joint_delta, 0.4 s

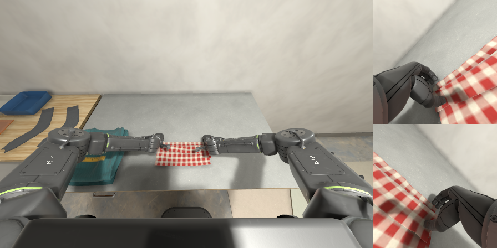R joints 62 30 -114 87 13 -51 101, 510 -119 824, 3 0 -100, 100 3 3, 39, tips 13 13 105, 18 66 105, 3 64 105, -11 64 102, -24 65 92. L joints 63 33 -115 85 13 -47 102, 522 157 824, 2 0 -100, -100 -1 -2, 40, tips 12 -12 105, 18 -66 105, 3 -65 105, -11 -65 102, -23 -66 92. Torso joints 867. Base. Head 0 52. Camera 130 0 1530, 61 0 -79, 0 -100 0

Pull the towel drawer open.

R491494500486443496536501t500500500i500501500m500502500r500502500l500502500 L480496515483432497534501t500500499i500500500m500499500r500499500l500499500 T501 B500500500
